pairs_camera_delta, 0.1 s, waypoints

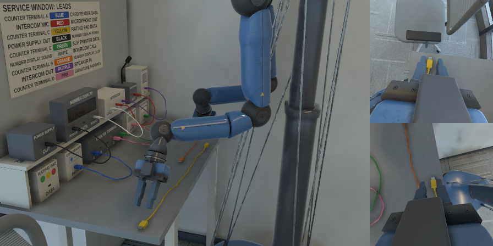R 99 38 1698, 14 64 76, 95 14 -29, 29. L -121 237 1101, -22 93 -29, -94 -12 32, 29. Base. Camera 655, 1 -95 -32

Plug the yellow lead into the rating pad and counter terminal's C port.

R: position x=+1 y=+21 z=+4 rotation rx=+0.3 ry=+2.1 rz=-0.9 | L: position x=-1 y=+21 z=+2 rotation rx=-0.1 ry=-0.6 rz=+0.0 | base forward=+1 left=+0 turn_left=+0.1
